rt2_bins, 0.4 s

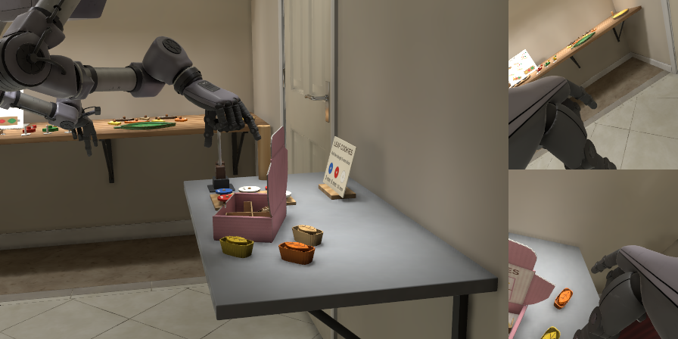R 193 -410 1036, 16 -12 -98, 36 -92 17, 72, tips 15 -12 123, 26 104 124, 5 44 78, -11 39 73, -27 36 71. L 302 509 892, 18 6 -98, -54 -83 -15, 55, tips 15 1 125, 25 -94 126, 5 -44 74, -11 -40 66, -27 -38 59. Base. Camera -586 -1408 1247, 63 75 -21, 76 -65 -3

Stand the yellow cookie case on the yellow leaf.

0 128 128 119 129 128 128 81 128 131 129 127 123 129 128 128 128 128 129 126 128 128 127 128 128 128 128 128 128 110 128 128 128 128 128 128 128 128 128 128 128 128 128 128 128 128 128 128
